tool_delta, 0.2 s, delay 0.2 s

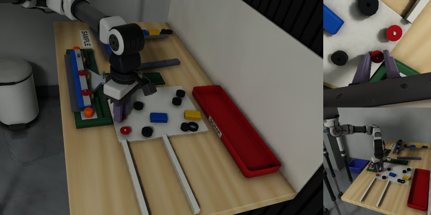R -36 515 572, 0 100 -2, -45 -2 -89, 26. Base. Camera 536, 9 64 77, 99 -15 0

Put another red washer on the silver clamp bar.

R498500477500500500494 B500500500
